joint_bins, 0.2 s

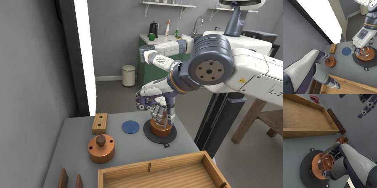R joints 79 3 -88 108 -135 81 -110, 419 165 100, 0 0 -100, 81 59 0, 57, tips 16 10 125, 21 82 126, 4 82 126, -12 74 122, -27 76 110. L joints 114 71 -101 99 116 -68 -26, 524 314 257, -1 0 -100, -60 80 1, 95, tips 16 7 125, 24 -103 125, 6 -103 126, -10 -40 66, -22 -39 59. Torso joints 679. Camera 655 618 529, -22 -81 -54, -97 22 7

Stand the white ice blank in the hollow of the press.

128 128 128 128 128 128 128 197 127 124 128 128 133 128 128 133 128 128 137 128 128 138 127 135 118 109 140 80 152 217 255 127 131 127 128 126 127 128 128 128 128 128 128 128 128 128 127
